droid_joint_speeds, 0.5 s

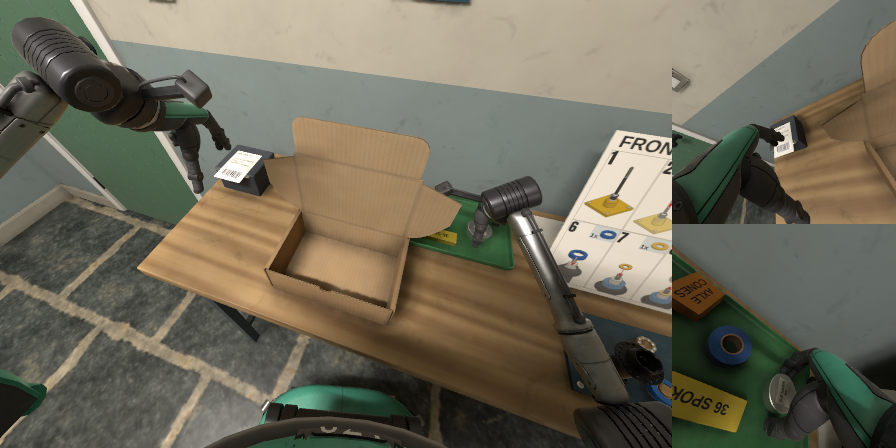R joints 19 24 -13 106 -3 -88 36, 521 -302 20, -7 -15 -99, 91 -42 0, 66, tips 15 6 124, 24 87 125, 6 88 125, -10 40 66, -21 39 60. L joints 42 62 -22 126 54 -89 41, 481 262 218, 0 0 -100, -100 0 0, 96, tips 15 12 123, 23 -106 124, 6 -106 125, -10 -40 67, -22 -39 60. Torso joints 243. Base. Head 5 45. Camera 134 7 507, 61 6 -79, 8 -100 -1

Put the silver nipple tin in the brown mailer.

[0.00, 0.00, 0.00, 0.00, 0.00, 0.00, 0.00, 0.63, 0.000, 0.017, 0.000, -0.001, -0.015, 0.000, 0.001, -0.014, 0.000, 0.000, 0.000, 0.000, 0.000, 0.000, 0.000, 0.00, 0.00, 0.00, 0.00, 0.00, 0.00, 0.00, 0.00, 0.000, 0.000, 0.000, 0.000, 0.000, 0.000, 0.000, 0.000, 0.000, 0.000, 0.000, 0.000, 0.000, 0.000, 0.000, 0.000, 0.000, 0.000, 0.000, 0.00, 0.00]
